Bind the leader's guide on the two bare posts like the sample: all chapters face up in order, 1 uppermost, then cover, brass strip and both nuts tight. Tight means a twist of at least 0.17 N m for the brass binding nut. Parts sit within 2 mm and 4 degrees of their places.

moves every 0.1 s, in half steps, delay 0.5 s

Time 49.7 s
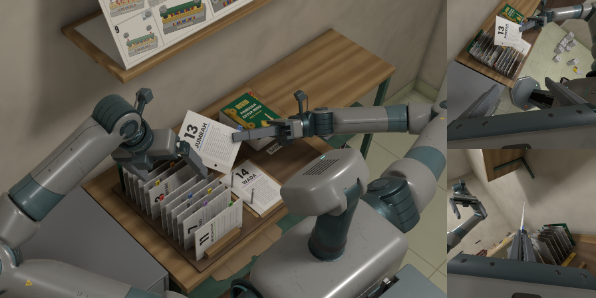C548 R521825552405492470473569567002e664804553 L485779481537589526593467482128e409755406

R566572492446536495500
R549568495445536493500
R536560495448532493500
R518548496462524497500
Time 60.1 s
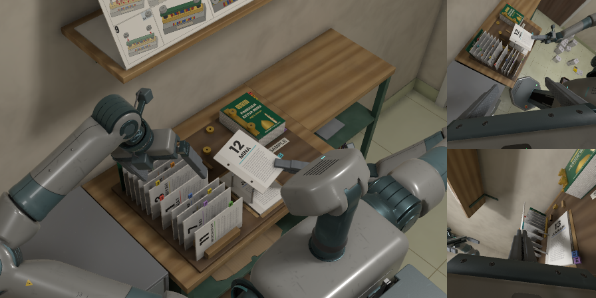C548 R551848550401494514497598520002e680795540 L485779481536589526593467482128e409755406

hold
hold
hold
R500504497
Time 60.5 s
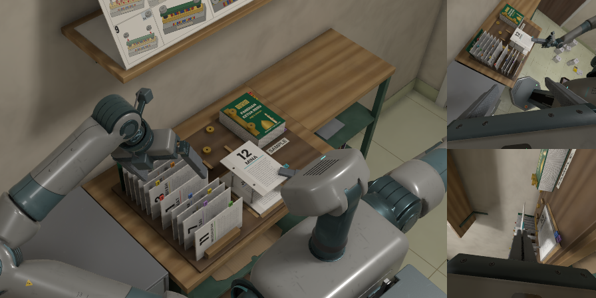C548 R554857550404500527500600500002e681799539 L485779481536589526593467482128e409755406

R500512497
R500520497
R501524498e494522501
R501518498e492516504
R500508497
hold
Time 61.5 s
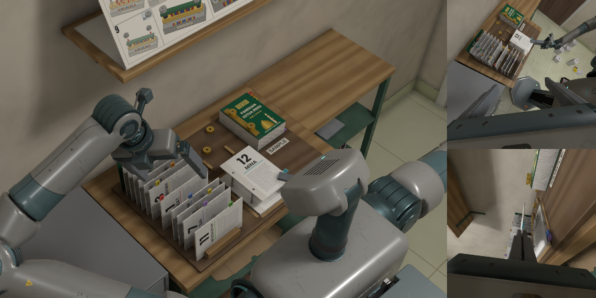C548 R554862550404500527500600500002e680803539 L485779481536589526593467482128e409755406

R500554497
R500544497500500500511
R501524498
hold
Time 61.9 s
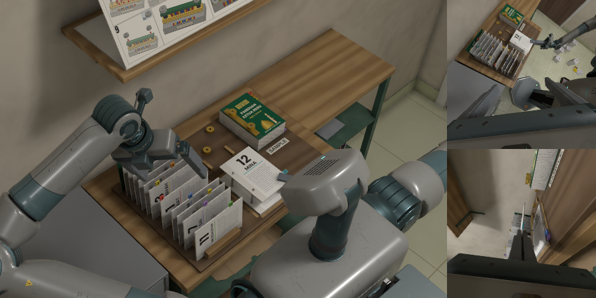C548 R554862550404500527500600500002e679803539 L485779481536589526593467482128e409755406

hold
R500498497
hold
R502498497
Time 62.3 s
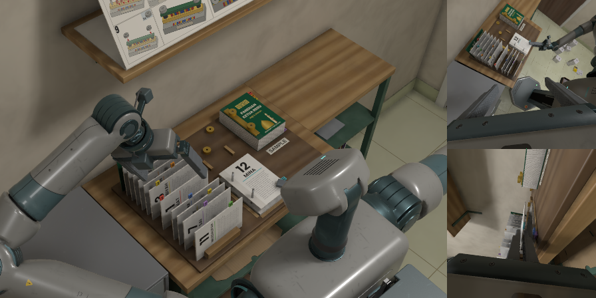C548 R554870550404500527500600500014e678810538 L485779481536589526593467482128e409755406

R519498492
R538496486
R557494481
R565488477503498500500
R543466477518486499500
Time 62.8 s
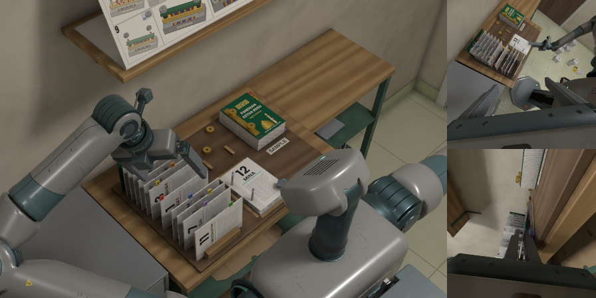C548 R554871550404500527500600500014e678811538 L485779481536589526593467482128e409755406

R511444476536474499500
R481430476550464500500
R467428475556458499500
R459434471556456499500
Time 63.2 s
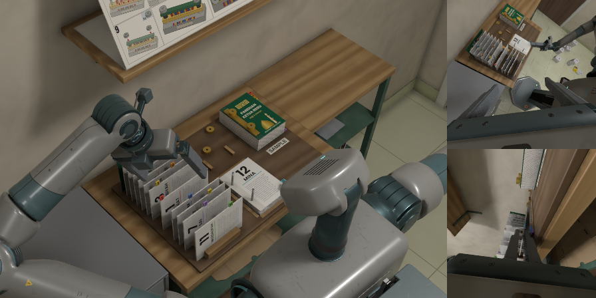C548 R559871549404500527500600500014e680807538 L485779481536589526593467482128e409755406

R455440471556456499500
R451448468556458499500
R450452467556458499500
R448460466557458498500
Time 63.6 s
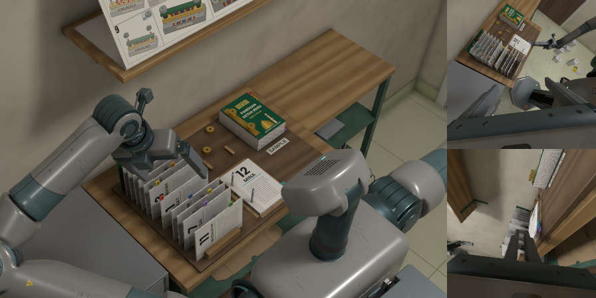C548 R563864545401497516499599516013e681798539 L485779481536589526593467482128e409755406

R445466466557456498500
R444472465557458498500
R445478466556458499500
R448484466556458499500
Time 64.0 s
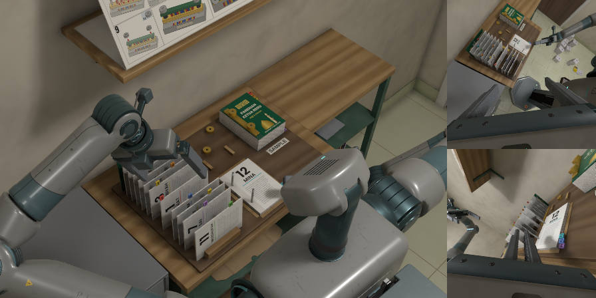C548 R556854541401496489492589545013e680794540 L485779481536589526593467482128e409755406

R450490467557458498500
R451496468557458498500
R455500471557458498500
R459504471557458498500
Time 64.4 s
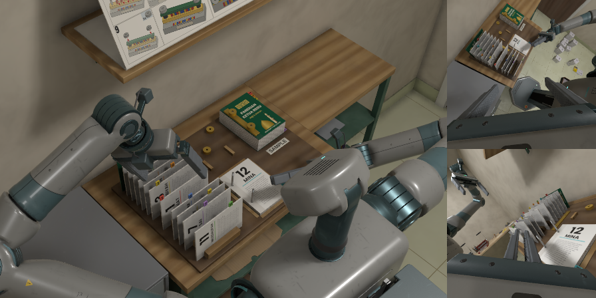C548 R547847535407505465478570568013e678796542 L485779481536589526593467482128e409755406

R465508473557458498500
R474512475557458498500
R479514479554460498500
R488512486538472499500
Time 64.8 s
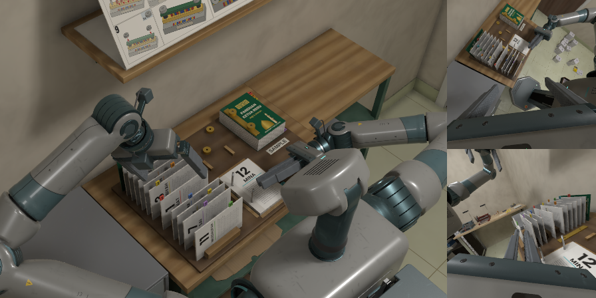C548 R538845530418519447460546579013e671804547 L485779481536589526593468482128e409755406

R493506492521484499500
hold
hold
hold
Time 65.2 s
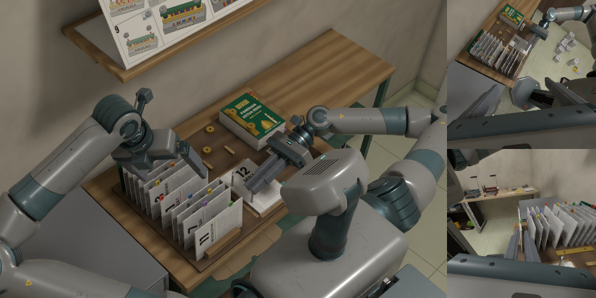C548 R531846525432539438440521578013e660809554 L485779481536589526593467482128e409755406

hold
R483514477500500503500
R467530457
R459538449e462532511
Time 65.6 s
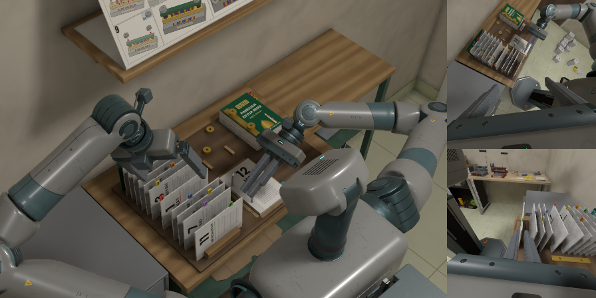C548 R530848524441550437431508572013e654811557 L485779481536589526593467482128e409755406

R463532457
R476518472
R489506484502502501487
hold
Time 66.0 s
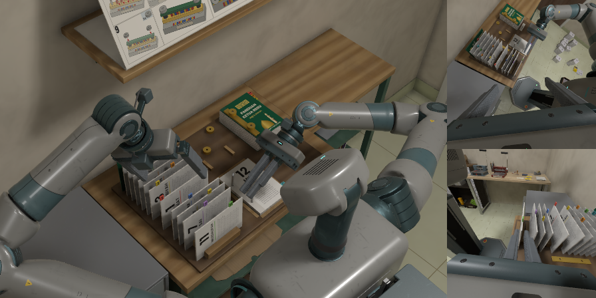C548 R529848524441550437431508572013e654811557 L485779481536589526593467482128e409755406

hold
R501498498500500500500
hold
R501496496503500502500
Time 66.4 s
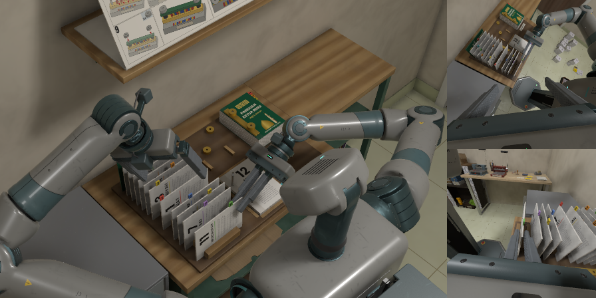C548 R523854516440550437430507571013e648816559 L485779481536589526593467482128e409755406

R504490495505500504500
R504468495505500504500
R501442498502500504500
R497408500493500510500
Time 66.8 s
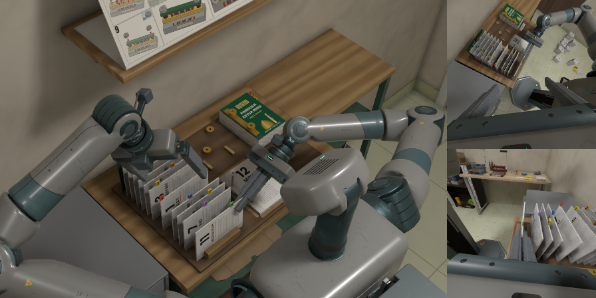C548 R523854516440550438431507572002e648816559 L485779481536589526593467482128e409755406

R495380504484500518500
R497358508475500526500
R500352513470504530500
R500376523460514523500
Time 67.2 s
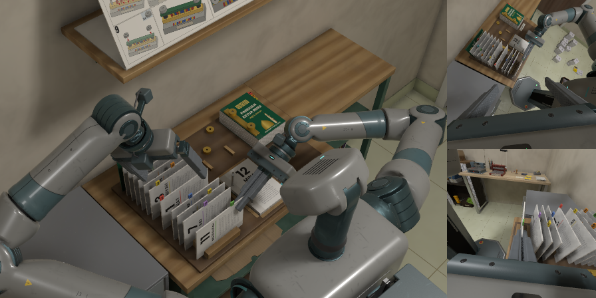C548 R523852516439550439431504572002e649815559 L485779481536589526593467482128e409755406

R499410532452524511500
R503446540446532502500
R510470543442536497500
R521490546444536495500
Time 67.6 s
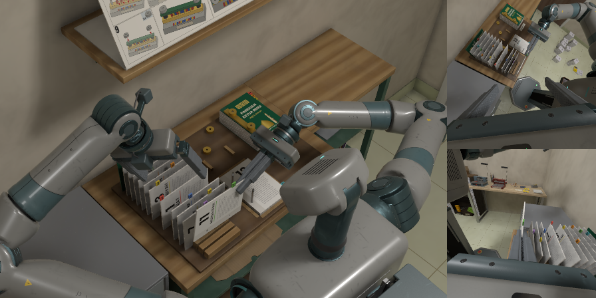C548 R522832517434538435431504572002e651811559 L485779481536589526593467482128e409755406

R531504546444536495500
R539518547444534495500
R545530547444536495500e563468457
R551542546444536495500
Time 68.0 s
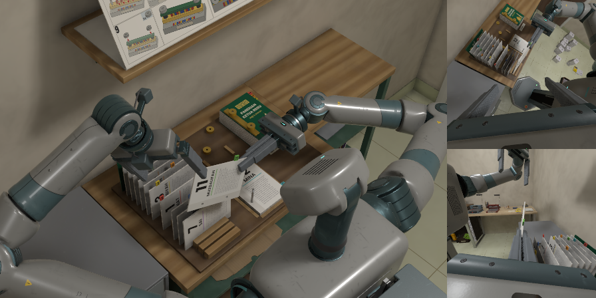C548 R522818522424516437440520578002e657810556 L485779481536589526593467482128e409755406

R555550547446536495500
R556556545445534493500
R557562543445534493500
R557566541444536495500
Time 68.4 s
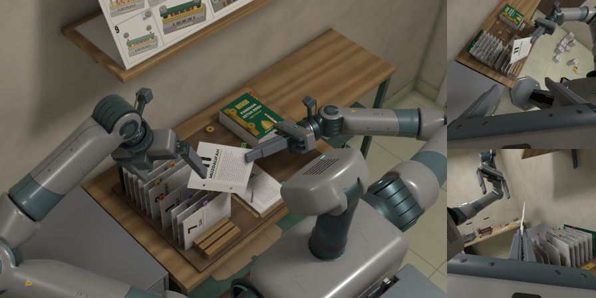C548 R528819530412500452458548577002e668807548 L485779481537589526593467482128e409755406

R558570539445536493500
R555572537445536493500
R550574533445536493500
R545572527446536495500
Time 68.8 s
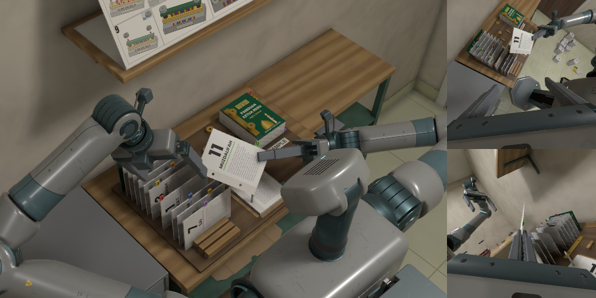C548 R537827539404491472475572564002e677800542 L485779481536589526593467482128e409755406

R539568522446536495500
R531562516446536495500
R521556509446534495500
R512546504462524497500
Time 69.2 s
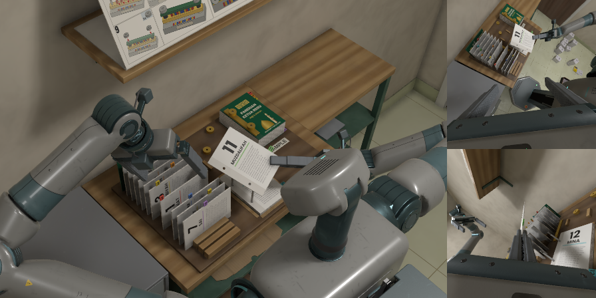C548 R547840545401490496489590541002e680794540 L485779481536589526593467482128e409755406

R506534499
R501522498
hold
R500504497500500500500
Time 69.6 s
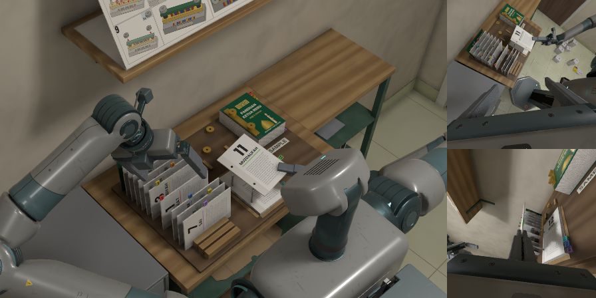C548 R553851550402496519498599512002e681796539 L485779481536589526593467482128e409755406

hold
R500498497
hold
hold
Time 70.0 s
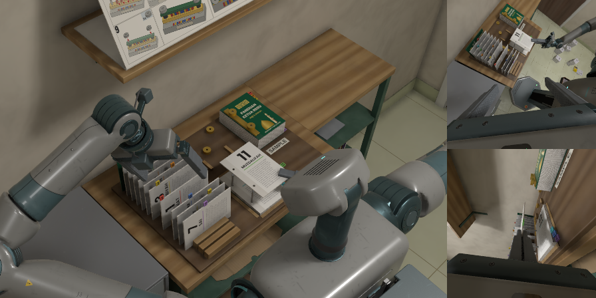C548 R554858550404500527500600500002e682801537 L485779481536589526593467482128e409755406

R500502497
R500508500
R500518500
R501522498
R500518497
hold
